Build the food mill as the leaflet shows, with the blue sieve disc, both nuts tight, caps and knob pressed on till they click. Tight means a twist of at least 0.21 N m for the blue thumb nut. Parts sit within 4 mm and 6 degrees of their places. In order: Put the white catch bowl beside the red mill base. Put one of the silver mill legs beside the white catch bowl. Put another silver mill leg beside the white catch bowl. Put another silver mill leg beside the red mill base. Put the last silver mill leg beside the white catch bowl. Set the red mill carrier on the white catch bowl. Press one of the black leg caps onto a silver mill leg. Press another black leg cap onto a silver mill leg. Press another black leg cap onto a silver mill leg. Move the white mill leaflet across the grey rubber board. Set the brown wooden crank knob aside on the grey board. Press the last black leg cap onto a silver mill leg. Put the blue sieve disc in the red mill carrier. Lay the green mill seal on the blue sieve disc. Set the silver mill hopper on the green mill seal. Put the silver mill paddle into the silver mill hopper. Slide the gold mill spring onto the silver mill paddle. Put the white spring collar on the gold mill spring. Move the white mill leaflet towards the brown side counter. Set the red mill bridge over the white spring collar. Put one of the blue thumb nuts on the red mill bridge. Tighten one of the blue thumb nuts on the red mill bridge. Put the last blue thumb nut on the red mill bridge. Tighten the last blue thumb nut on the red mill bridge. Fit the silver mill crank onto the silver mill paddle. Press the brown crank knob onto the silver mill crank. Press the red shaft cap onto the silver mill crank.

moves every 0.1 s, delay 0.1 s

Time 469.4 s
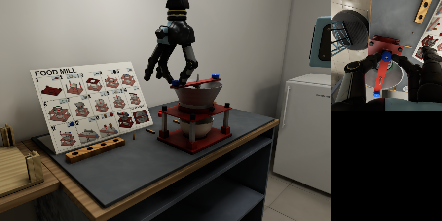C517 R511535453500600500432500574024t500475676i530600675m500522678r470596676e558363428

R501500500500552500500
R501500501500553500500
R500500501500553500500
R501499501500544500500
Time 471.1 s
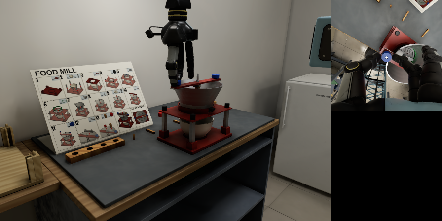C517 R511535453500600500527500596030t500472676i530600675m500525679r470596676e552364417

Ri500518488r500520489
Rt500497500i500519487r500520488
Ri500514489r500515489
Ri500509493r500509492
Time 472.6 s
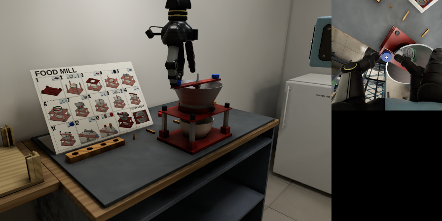C517 R511535453500600500525500597041t500467676i530620661m500531678r470625657e552364417

R500499500500450500500t500501500i500505496m500499500r500499500
R500499500500443500500
R500500500500443500500r500501499
R500500500500444499500i500504496r500503497
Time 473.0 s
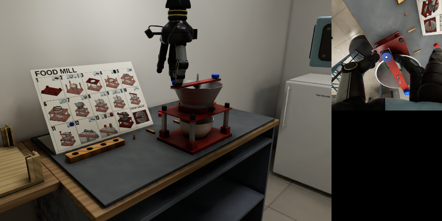C517 R511535453500600500464500593037t500468676i530621660m500529678r470621660e556363423

R500500500500444499500r500503497
R500500500500443500500r500505496
R500500500500443500500i500504496r500503497
R500500500500444500500
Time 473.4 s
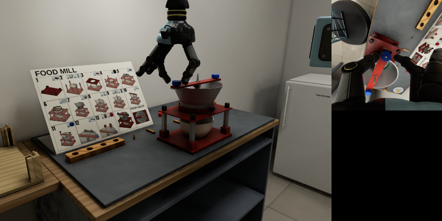C517 R511535453500600500402500522038t500468676i530622660m500530678r470621660e561363434

R500500500500444500500r500504496
R500500500500445500500r500503497
R500500500499453500500r500503497
R500500500499474500500r500503497
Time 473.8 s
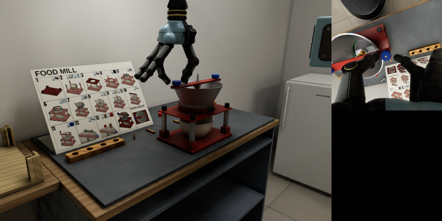C517 R511535453500600501414500450038t500468676i530622660m500530678r470620661e565364441

R500500500500492500500r500503497
Rr500503497
Rr500506494
R500500501500494500500r500507494e503501506
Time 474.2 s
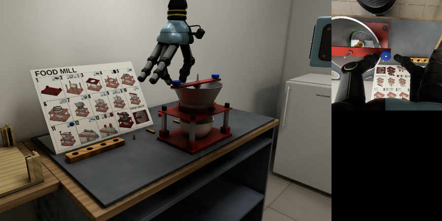C517 R511535453500600500428500430038t500468676i530622660m500530678r470618663e567365444

R500500500500473500500
R501501500500455500500r500504497
R501500500500448500500r500503497
R500500500500448500500
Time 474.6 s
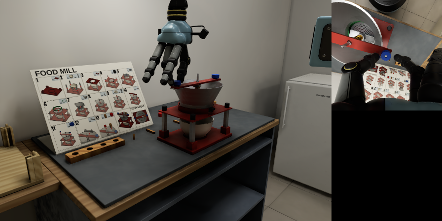C517 R511535453500600500468500405038t500468676i530622660m500530678r470623658e571367452

R500500500500448500500
R500500500500449500500
R500500500500450500500
R500501500500450500500
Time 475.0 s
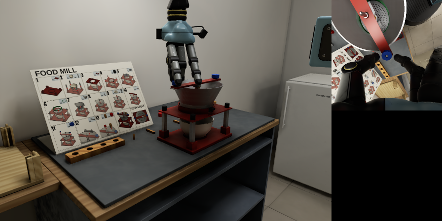C517 R511535453500600500544500410038t500468676i530622660m500530678r470625657e576371462

R500501500500451500500
R500501500500452500500
R500502500500453500500
R500501500500454500500
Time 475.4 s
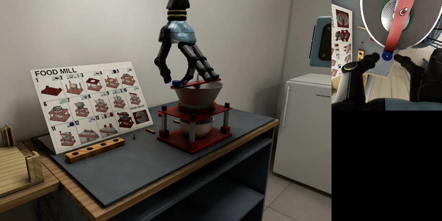C517 R511535453500600500593500464038t500468676i530622659m500530678r470625657e581376473

R500501499500455500500
R500500499500465500500
R500500500500483500500
hold
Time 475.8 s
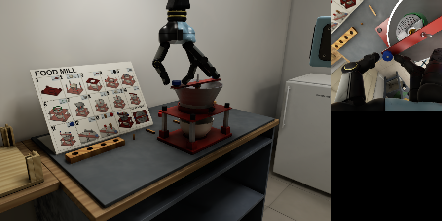C517 R511535453500600500598500519038t500468676i530622660m500530678r470625657e584380479

hold
R501500501
R502500503
hold
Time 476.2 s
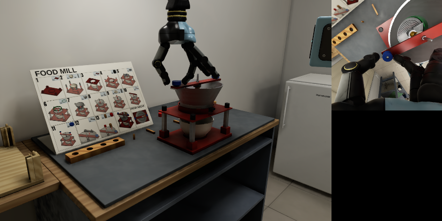C517 R511536453500600500597500522038t500468676i530622660m500530678r470625657e585381479

hold
hold
Rt500503500i500503497m500497500
Rt500505500m500496500
Rm500496500
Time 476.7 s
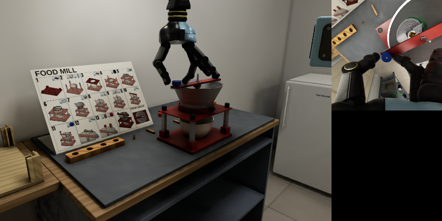C517 R512536454500600500598500522035t500470676i530621660m500528678r470625657e585381479

R500500500500501500500t500505500m500496500
Rt500505500m500496500
R500500500500504500500t500505500m500496500
R500500500500519500500t500499500m500495500e498496495
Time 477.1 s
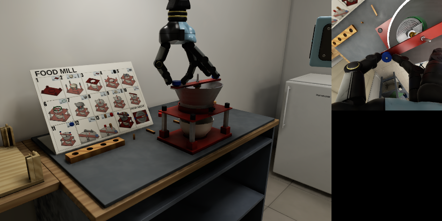C517 R512536454500600500598500519027t500474676i530621660m500524678r470625657e585381479

R500500499500536500500t500507497i500502498m500488496r500497503
R500500499500544500500t500516494i500499501m500476490r500493506
R500499499500545501500t500524490i500495504m500468484
R500499499500546501500t500522491i500493506r500492506
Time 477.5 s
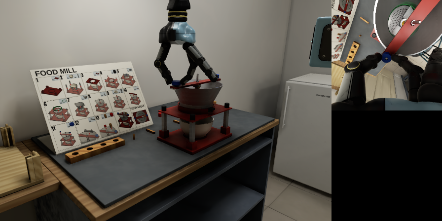C517 R512536454500600500592500460022t500476675i530619662m500522677r470620661e581375471

R500499499500547500500t500522491i500492506m500468485r500492506
R499499499500549500500i500493505r500492506
R499499499500550500500i500495503r500492505
R499499499500550500500i500499501r500492505
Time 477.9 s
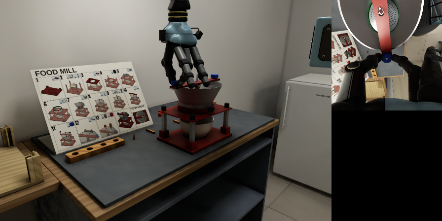C517 R512536453500600500540500409022t500476675i530607671m500522677r470611668e575370461

R499499499499550500500i500501499r500492505
R499499499500550500500r500492505
R499499500500550500500r500492505
R499498500500550500500
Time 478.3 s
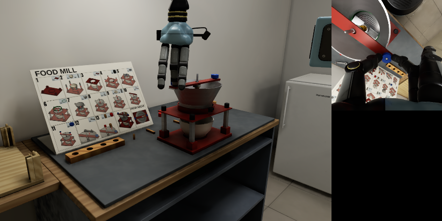C517 R512536453500600500475500403022t500476675i530604673m500522677r470602673e571368453

R499499500500550500500
R500499500500550500500
R500499500500550500500r500501499
R500499500500550500500
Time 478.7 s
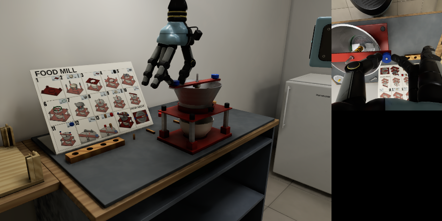C517 R511536453500600500415500448022t500476675i530603674m500522677r470598676e566365444

R500499500500550500500
R499499500500539500500r500498501
R500499500500519500500
hold
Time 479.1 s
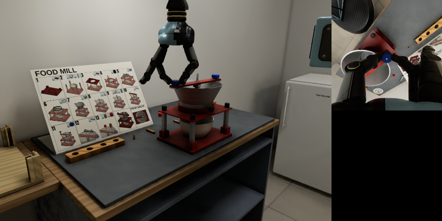C517 R511536453500600500400500509022t500476675i530603674m500522677r470598675e562364436

hold
R500500500
R500500500500508500500
R500500501500522500500
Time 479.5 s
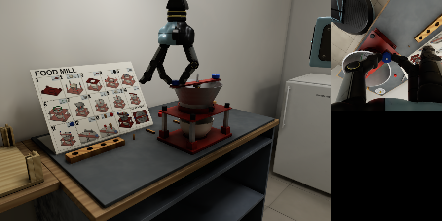C517 R511536453500600500401500515022t500476675i530603674m500522677r470597676e561364435

R500499500500532500500
R500499500500536500500
R500499500500528500500
R501499500500513500500
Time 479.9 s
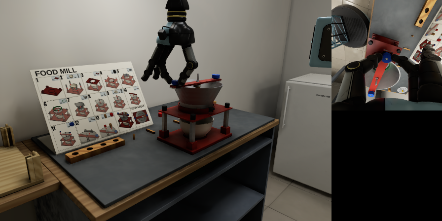C517 R511536453500600500418500558022t500476675i530603674m500522677r470597676e558364430

R501500500500503500500
hold
hold
R500499500500515500500
R501499501500530500500
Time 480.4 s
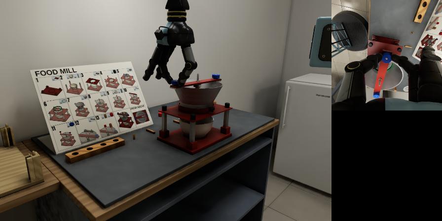C517 R511536453500600500422500562022t500476675i530603674m500522677r470597676e558364429

R500499500500535500500
R500500500500533500500
R500500501500520500500
R501499500500507500500
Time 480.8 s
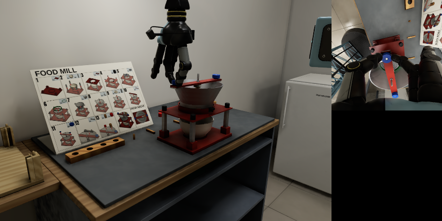C517 R511536453500600500460500591022t500476675i530603674m500522677r470597676e555364424

R501499500
hold
hold
R500500500500511500500
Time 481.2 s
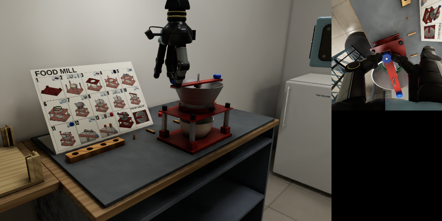C517 R511536453500600500461500592022t500476675i530603674m500522677r470597676e555364424

R501499500500520500500
R501499500500515500500
R501499500500506500500
hold
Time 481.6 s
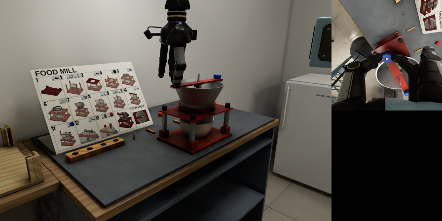C517 R511536453500600500480500598022t500476675i530603674m500522677r470597676e554364422

R500500500
R500500500500502500500
R500500500500508500500
R501499500500512500500
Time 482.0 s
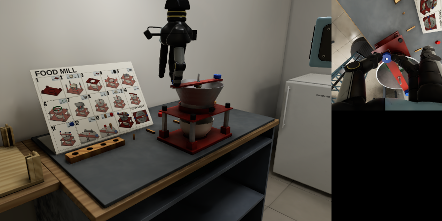C517 R511536453500600500482500598022t500476675i530603674m500522677r470597676e554364422

R501499500500509500500
hold
hold
R500500499500496500500
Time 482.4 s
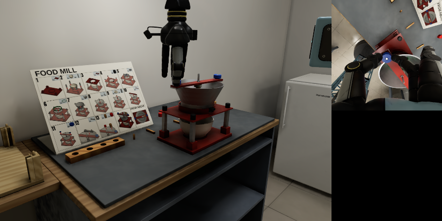C517 R511536454500600500491500600022t500476675i530603674m500522677r470597676e553364421

R501500498500490500500
R501499498500487499500
R501499498500488499500
R500500498500493500500
